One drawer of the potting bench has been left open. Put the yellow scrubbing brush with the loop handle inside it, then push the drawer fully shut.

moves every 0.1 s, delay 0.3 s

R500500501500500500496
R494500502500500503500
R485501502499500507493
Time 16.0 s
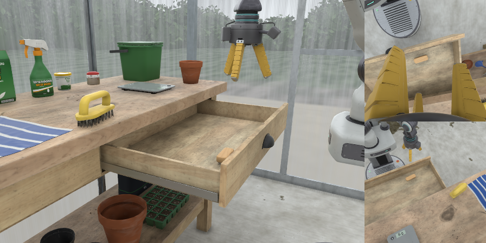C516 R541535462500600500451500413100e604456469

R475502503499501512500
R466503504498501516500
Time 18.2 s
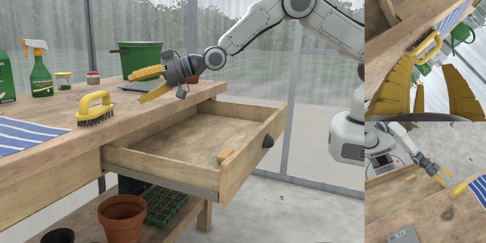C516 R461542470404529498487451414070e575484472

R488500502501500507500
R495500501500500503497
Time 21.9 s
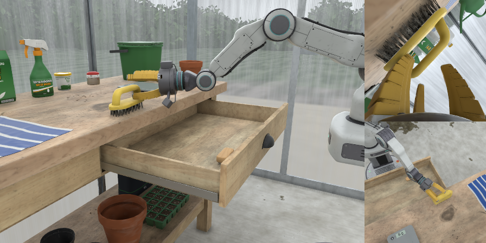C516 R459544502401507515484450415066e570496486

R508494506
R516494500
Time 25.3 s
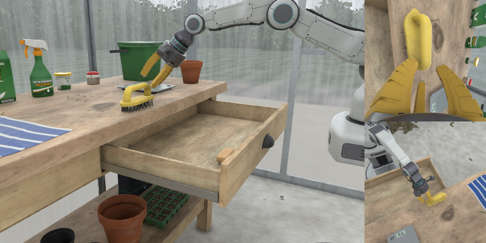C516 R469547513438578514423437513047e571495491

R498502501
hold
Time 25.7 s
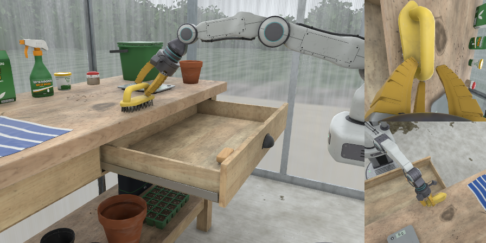C516 R465553514438578514424437513047e568504491

R501500501500500500460
hold
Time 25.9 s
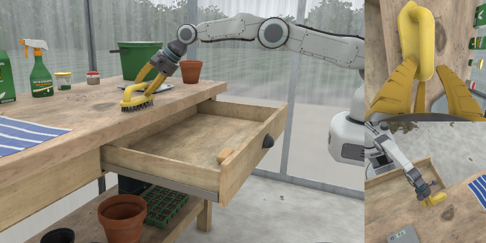C516 R465553514438577514424437513047e568504491

R501499501500500501460
hold
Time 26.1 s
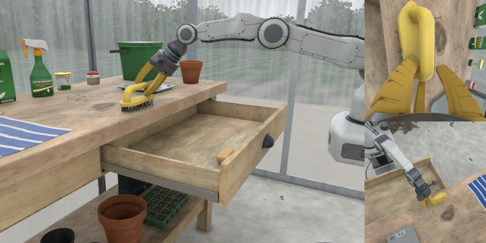C516 R465553514438578514424437513044e568504491

R501499501500500500500
hold
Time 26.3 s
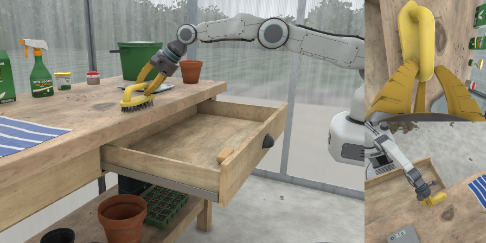C516 R465553514438578514424437513033e568504491

R502498500
R508489499
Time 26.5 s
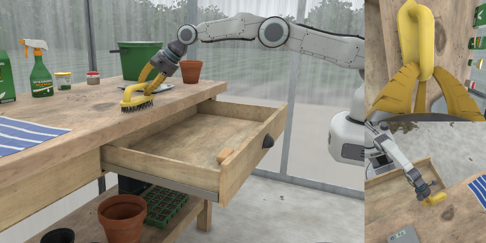C516 R465553514438577514424436513022e568504491

R513478497
R516473496
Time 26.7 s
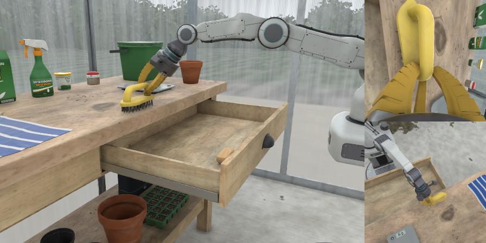C516 R465553514438577514424437513022e568504491

R514478496
R509487498
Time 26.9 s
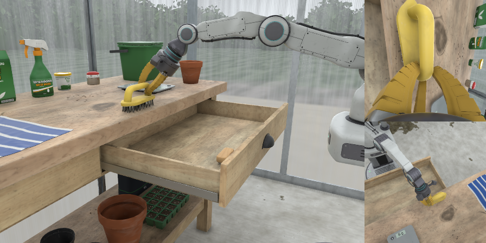C516 R467550514438577514424437513022e570496491

hold
R501499500
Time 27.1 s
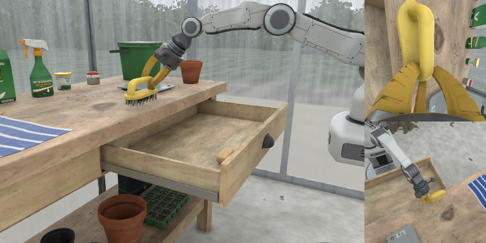C516 R470545513438577514424436513021e573490490

hold
hold
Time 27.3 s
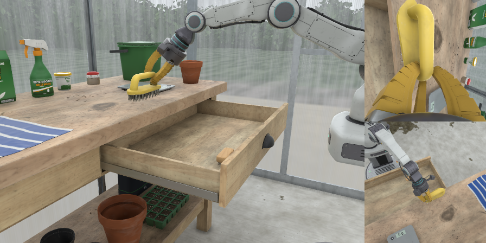C516 R472543513438577514424437513021e574489490

hold
hold
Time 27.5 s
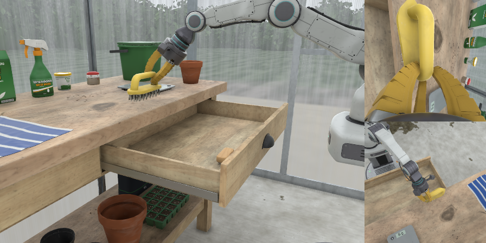C516 R471543513438577514424437513021e574489490

hold
R501499499
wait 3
R512499495
R524500489499499499500
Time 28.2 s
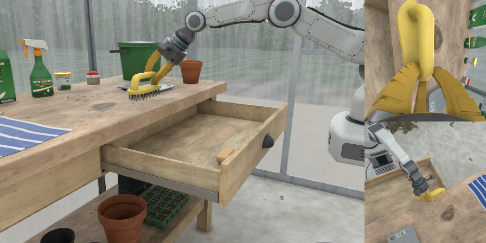C516 R471543513438577514424437513021e574489490

R536500483499498499500
R542503480499498498500
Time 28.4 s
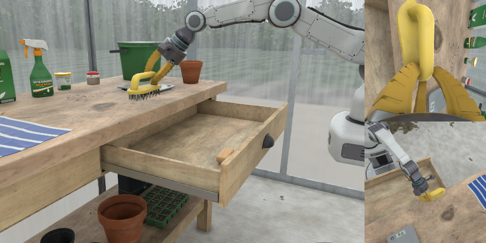C516 R472543513438577514424437513021e574489490

R545508478499497497500
R544515478499497497500
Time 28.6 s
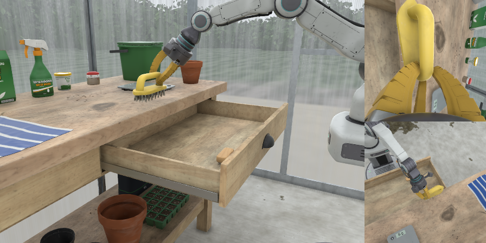C516 R480543509439578513423437512021e580478488

R541522480499498497500
R537527483499498498500
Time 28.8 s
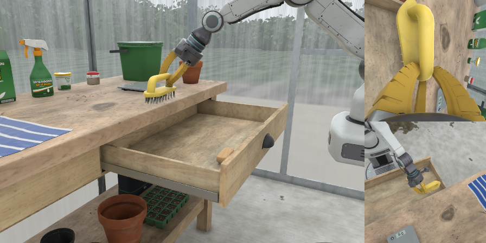C516 R490545504439579512422438511021e587470485

R530534486499498498500
R523538488499498498500
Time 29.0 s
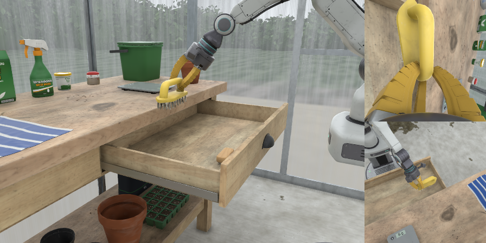C516 R498549500440580511421439510021e591466484

R517542491
R512543494
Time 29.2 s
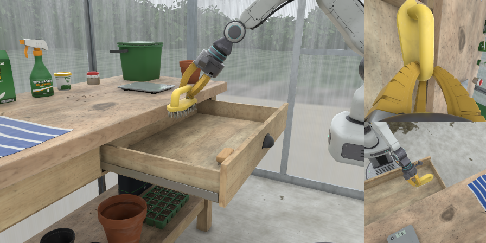C516 R505556497441580510420440508021e592465483

R507544497
R504543498500499500500
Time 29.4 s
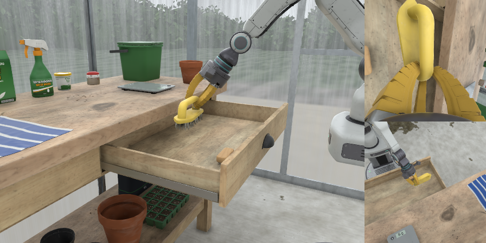C516 R509565495442581509420441508021e589467483

R502537499
R501529500
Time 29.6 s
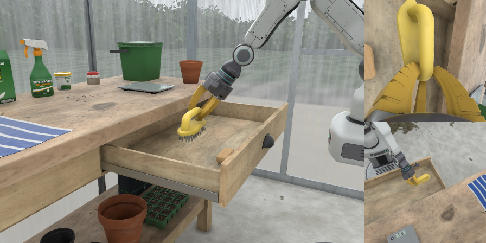C516 R510575494442581509419441508021e585472483

R500521500
R500516500
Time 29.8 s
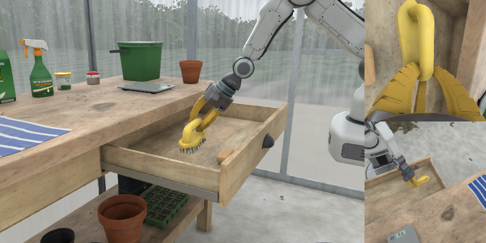C516 R511583494442581509419441507021e580477484

R501513500
R501512500500500500532
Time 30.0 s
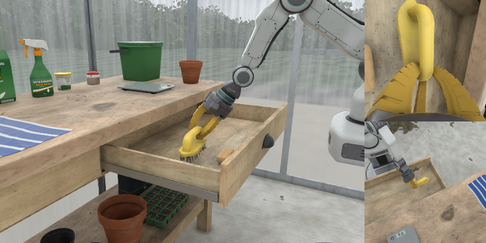C516 R511588494442581509419441507021e578481484

R501507500
hold
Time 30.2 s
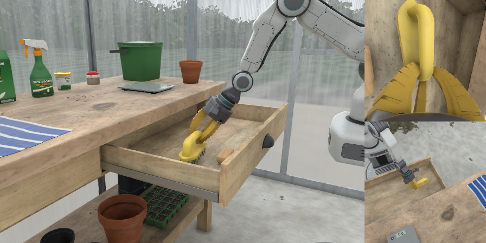C516 R511591494442581509419441507021e576483484

hold
R500500501
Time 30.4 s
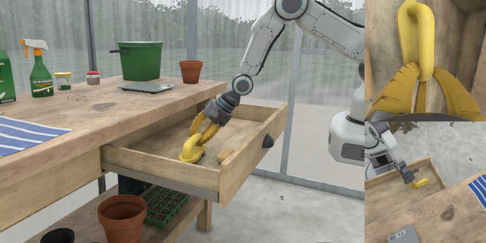C516 R511593494442581509420441507024e576484484

hold
hold
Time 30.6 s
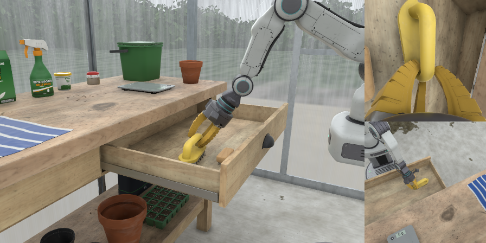C516 R511593494442581509419441507040e575484484

hold
hold
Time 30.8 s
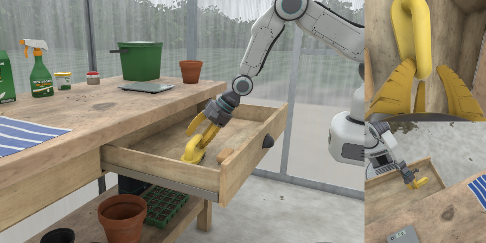C516 R510593494442581509419441507054e575484484

hold
R512496501
R522490500
R527483499500501500500
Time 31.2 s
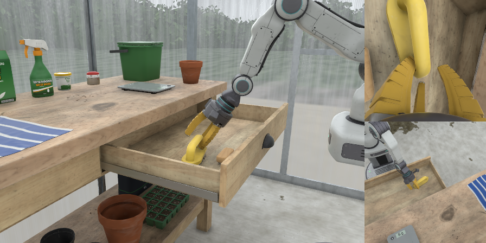C516 R510593493442581509419441507054e575484484

R529482497500500498496
R530480492499499496500
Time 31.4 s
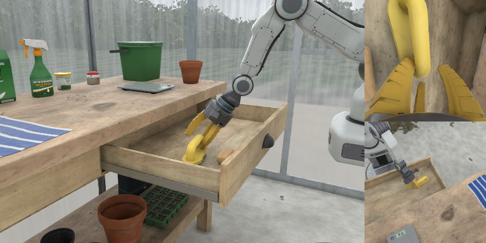C516 R513592493442581509419442507054e578481484

R531478487499498495500
R534476482499497494500
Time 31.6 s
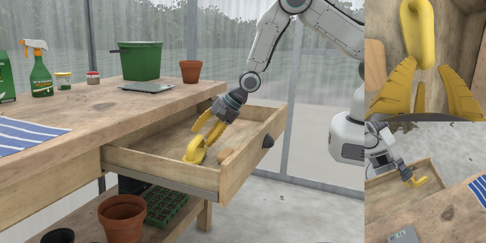C516 R519588493442581509419442508054e581476484

R537475479499496492500
R539477478499495491486
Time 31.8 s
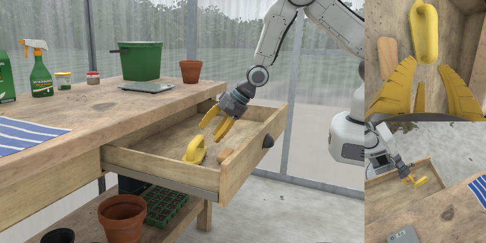C516 R526584490445583508417444507054e586470482

R541481476499494491469
R542487475499493491500
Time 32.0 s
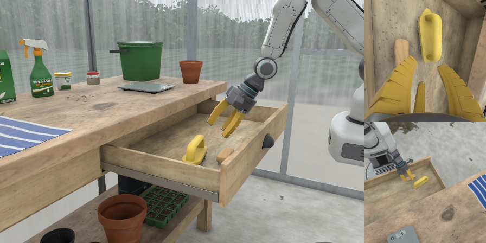C516 R531580487447585506415447506052e589467481

R543494475500493490467
R542505475500492490500
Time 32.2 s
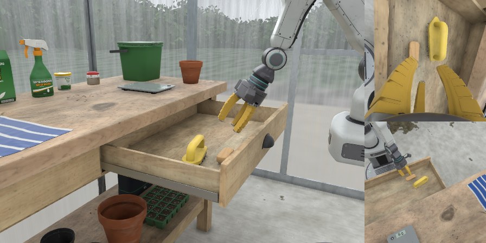C516 R542574482454589504411454502044e600458477

R539515476500492490476
R530528482500494491500
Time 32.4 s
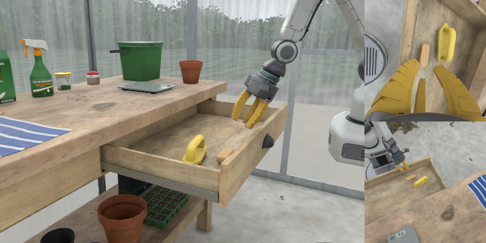C516 R551571476459591501409459497028e605455474

R520538488500496493500
R511543493500497495500
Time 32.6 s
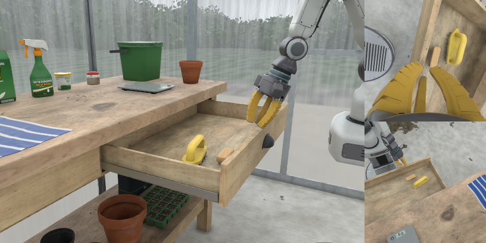C516 R560573471466594499406466492011e606455472

R506541496500498496500
R503534498500499497500
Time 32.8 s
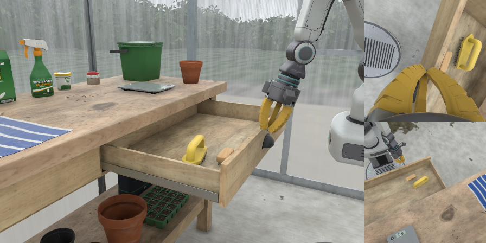C516 R566580468472596498405472488001e599459470

R503524499500500498500
R502512500
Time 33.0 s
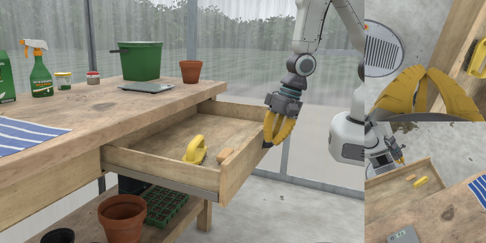C516 R568589467475597498404475486001e590466469

hold
R500500500
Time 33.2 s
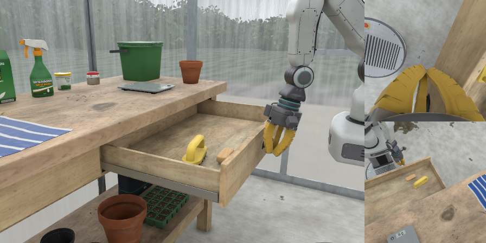C516 R568596466477597498404477486001e585471468

hold
R500500501
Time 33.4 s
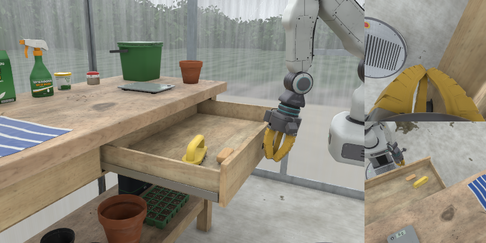C516 R569598466478597498404478486001e584472468

hold
R500500502
R499500502
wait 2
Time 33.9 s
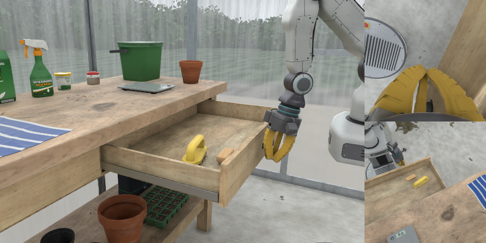C516 R569598466478597498404478486001e584472468

hold
R491499506500502503500
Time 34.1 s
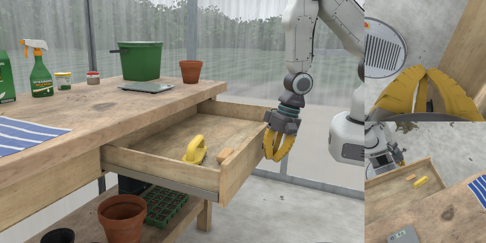C516 R568598466478597498404477486001e584472468

R482499511500504506500
R477500514499505508500
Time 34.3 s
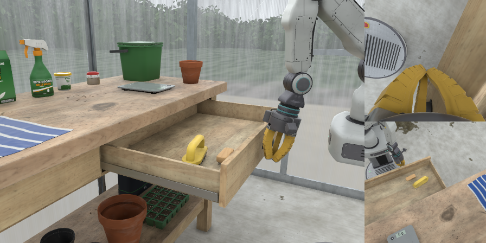C516 R568598466478597498404478486001e584472468

R476500515500505508500
R469500519500506511500
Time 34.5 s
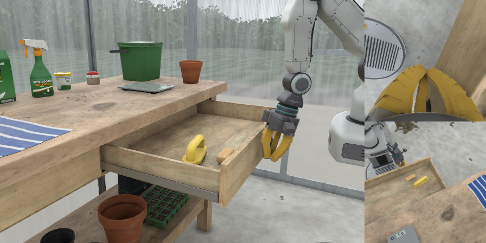C516 R564598468473596498404473489001e584473470

R458501523498509513500
R451501525498510515500
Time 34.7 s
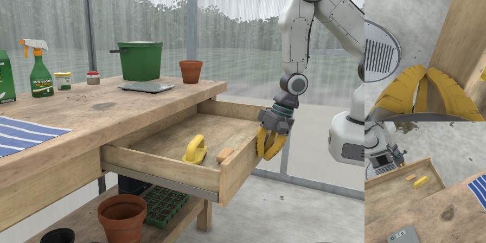C516 R561598470468595500406468489000e582474472

R447501529498510517500
R444501531499509518500
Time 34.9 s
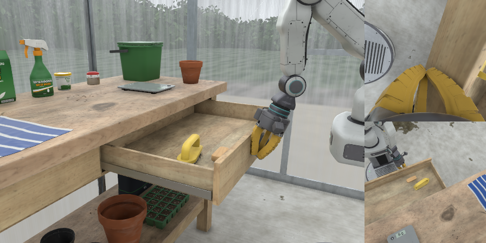C516 R554598475460591501409460493000e580476475

R444500532500508518500
R444500532501507518500
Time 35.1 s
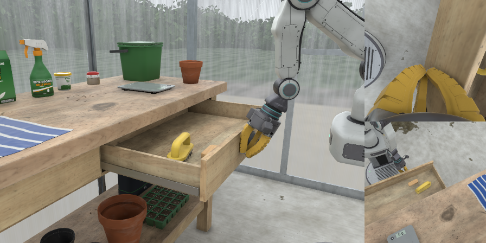C516 R545599479450586503413450498001e578480478

R444499533501507518500
R443499534501506518500
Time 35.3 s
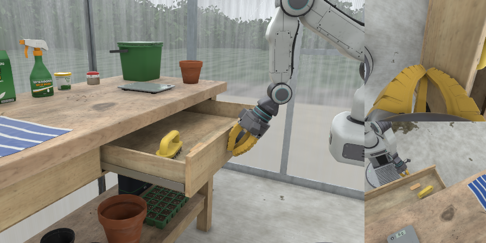C516 R535599484440580506420440501001e575484481

R443498534502506518500
R444498534502505518500
